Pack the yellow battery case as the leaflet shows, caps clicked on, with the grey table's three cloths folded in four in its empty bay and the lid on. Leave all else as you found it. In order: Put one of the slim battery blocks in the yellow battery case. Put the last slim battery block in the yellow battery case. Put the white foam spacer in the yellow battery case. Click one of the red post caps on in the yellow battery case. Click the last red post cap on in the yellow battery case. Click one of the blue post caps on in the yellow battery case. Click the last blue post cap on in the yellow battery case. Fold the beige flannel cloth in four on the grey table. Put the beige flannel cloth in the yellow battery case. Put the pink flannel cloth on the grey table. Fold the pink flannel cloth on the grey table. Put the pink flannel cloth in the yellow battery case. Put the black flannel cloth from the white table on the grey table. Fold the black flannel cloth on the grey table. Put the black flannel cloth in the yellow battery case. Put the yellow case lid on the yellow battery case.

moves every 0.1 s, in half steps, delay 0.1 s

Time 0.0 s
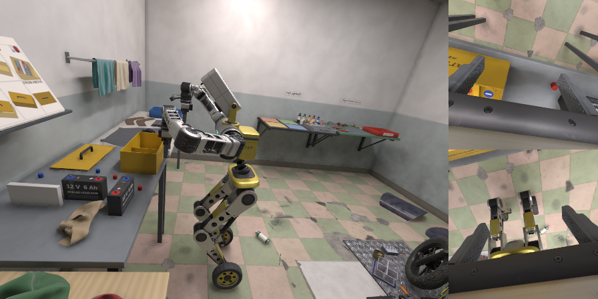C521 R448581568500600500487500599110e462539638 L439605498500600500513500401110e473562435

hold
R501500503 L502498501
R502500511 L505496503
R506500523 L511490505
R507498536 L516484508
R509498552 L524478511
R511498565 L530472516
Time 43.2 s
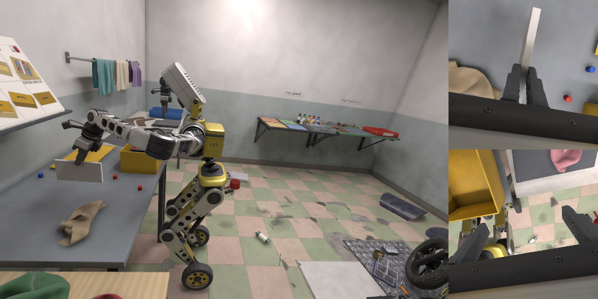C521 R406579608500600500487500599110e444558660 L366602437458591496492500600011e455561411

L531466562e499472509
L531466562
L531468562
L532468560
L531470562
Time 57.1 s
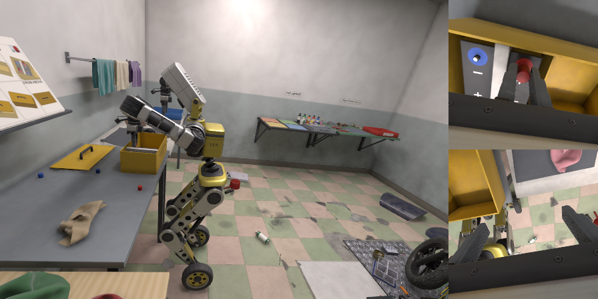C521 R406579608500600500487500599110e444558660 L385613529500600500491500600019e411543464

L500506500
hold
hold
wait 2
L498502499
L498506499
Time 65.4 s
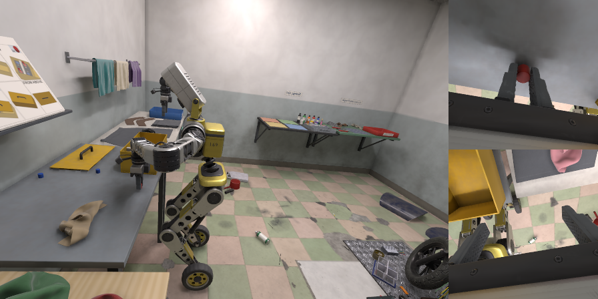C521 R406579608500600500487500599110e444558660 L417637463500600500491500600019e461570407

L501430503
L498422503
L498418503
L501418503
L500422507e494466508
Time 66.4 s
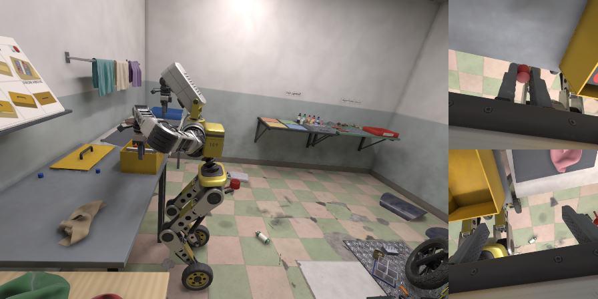C521 R406579608500600500487500599110e444558660 L416604474500600499491501600019e454554413

L495500586
L495498586e440452561
L494500585e443454567
L494502580
L494506573
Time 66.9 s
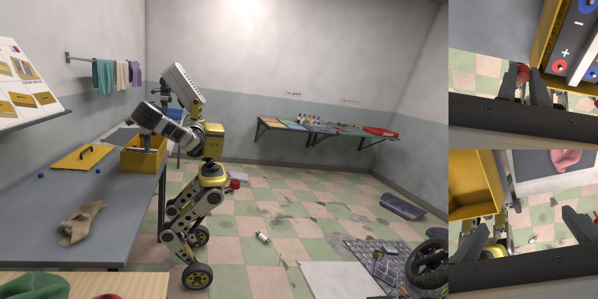C521 R406579608500600500487500599110e444558660 L415604498500600499491501600019e436540430

L496510560
L496514545
L497512529
L498508518
hold
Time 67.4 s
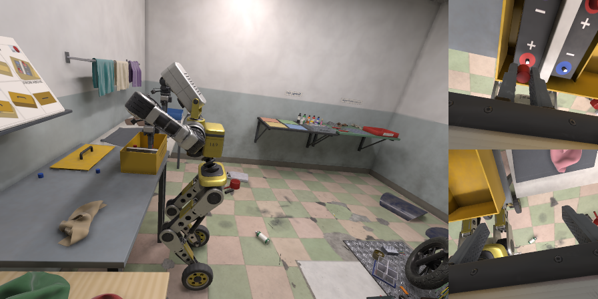C521 R406579608500600500487500599110e444558660 L414606513500600500491500600019e426536443

hold
hold
L500502500
L500506500
L500508500
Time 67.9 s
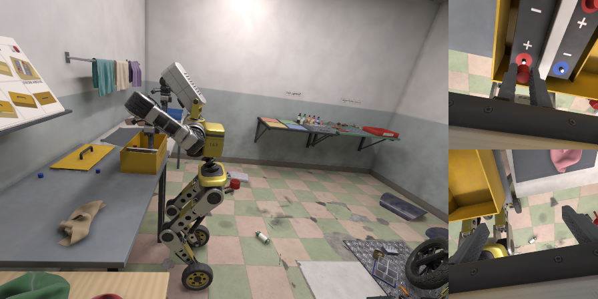C521 R406579608500600500487500599110e444558660 L413607514500600500491500600019e425536444

L500510500
L500514500
L500516500
L500516500
L500516500
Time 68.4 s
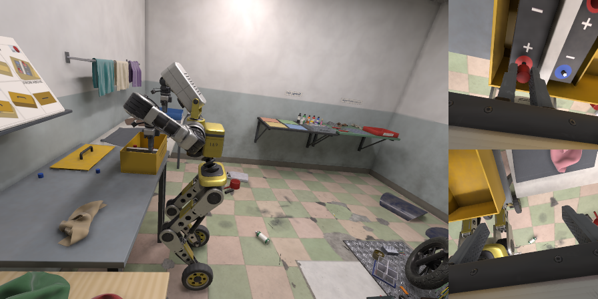C521 R406579608500600500487500599110e444558660 L413611514500600500491500600019e424537444

L498516499
L500516500
L500516500
L500516500
L498516499
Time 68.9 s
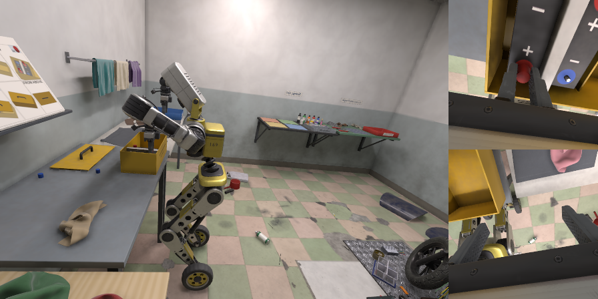C521 R406579608500600500487500599110e444558660 L414615514500600500491500600019e422539445

L498514499
L498512499
L498512496
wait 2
L498508496
L498504496
L498500496
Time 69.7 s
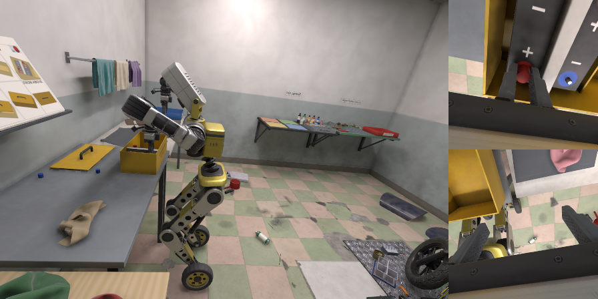C521 R406580608500600500487500599110e444558660 L414616514500600500491500600019e421540445

L498496496
hold
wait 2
L498496499499498502510
L498496499499498502507
hold
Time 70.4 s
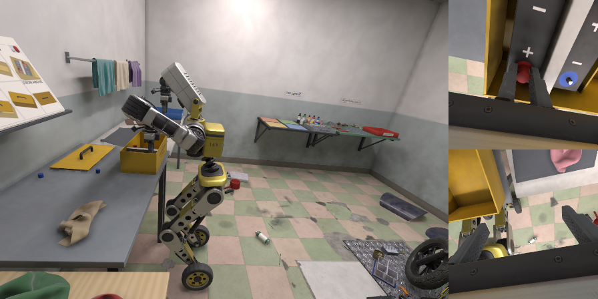C521 R406579608500600500487500599110e444558660 L414616514500600500491500600019e421540445

hold
hold
hold
L499494502
L499486502
L500472500
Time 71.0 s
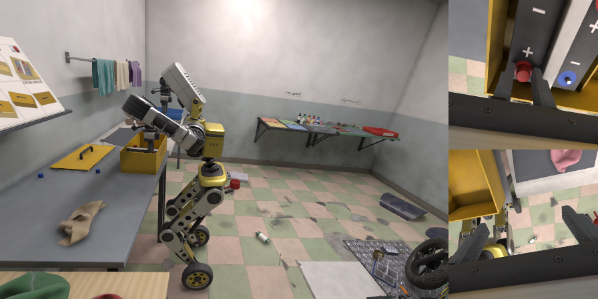C521 R406579608500600500487500599110e444558660 L413615514500600500491500600026e422539445

L499460497e519484493
L489456495e518486491
L475460490500500500503e514494490
L453474483e504506486
L435490475e496516488
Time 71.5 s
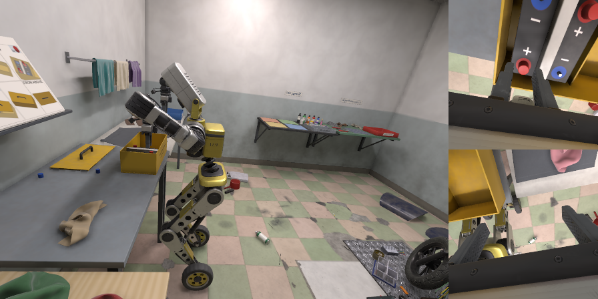C521 R406579608500600500487500599110e444558660 L409604512500600500491500600029e426536443

L426500470e491520489
L425502469e488520492
L424502470e488518497
L422502469500500500504e487518501
L422500469
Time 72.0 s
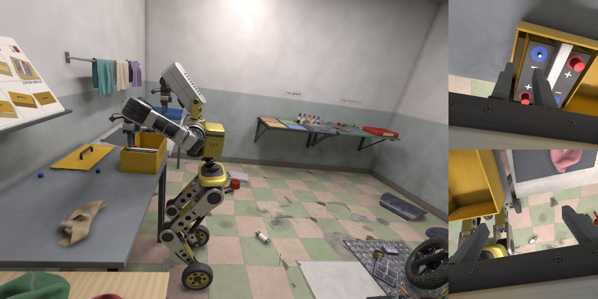C521 R406579608500600500487500599110e444558660 L389604504500600500491500600030e423541441

L424502470
L424506473
L427512473
L429526476
L434538480499500502503
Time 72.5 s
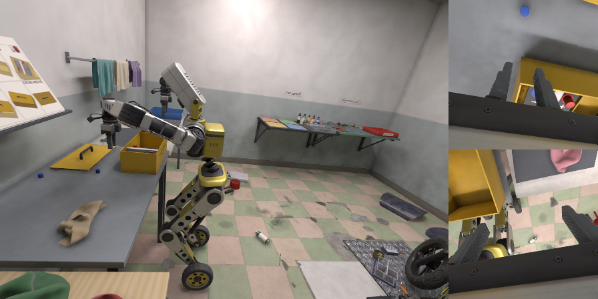C521 R406579608500600500487500599110e444558660 L367606496501600500491500600033e418547443

L437546482
L441552484
L453556488
L470558492
L485552497
